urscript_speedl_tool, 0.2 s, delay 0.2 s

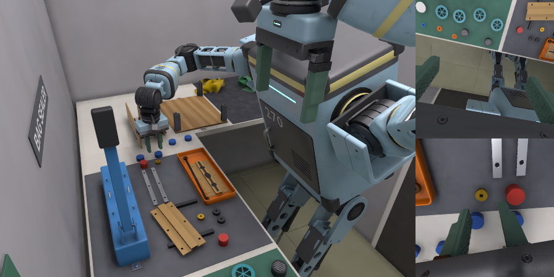R -211 626 955, -1 100 3, -86 1 -51, 35. L 111 185 417, 0 100 0, -37 0 93, 110. Base. Camera 1529, -1 53 85, 100 1 0

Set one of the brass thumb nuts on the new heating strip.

speedl(in_tool([0.000, -0.002, 0.019, 0.00, 0.00, 0.00]), a=5) # right
rq_move(175) # right
speedl(in_tool([0.000, 0.000, 0.000, 0.00, 0.00, 0.00]), a=5) # left
rq_move(0) # left
set_base([0.000, 0.000, 0.00])
